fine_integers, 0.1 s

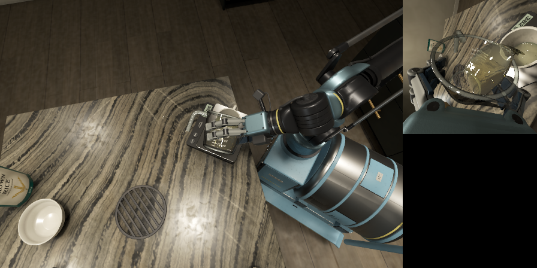R 548 382 207, 68 41 -60, -42 -45 -79, 111. Camera 453 599 811, 22 -29 -93, -83 -55 -2
54819,38158,20745,-20924,9561,-6418,11107

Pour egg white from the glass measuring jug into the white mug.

54778,38089,20887,-20814,9566,-6351,10154
